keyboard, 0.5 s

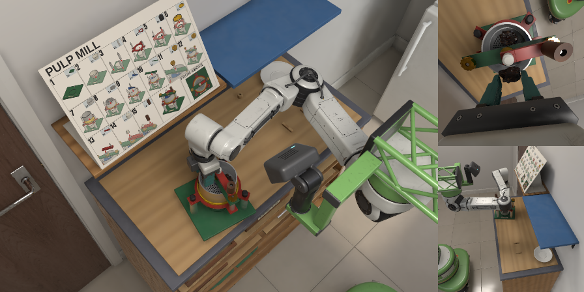R -39 1130 604, -1 100 -1, 47 0 -88, 43. Base. Camera 1359, 0 85 53, 100 0 0

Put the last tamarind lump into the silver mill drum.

> d1 f29 s2 q1 l1 x1
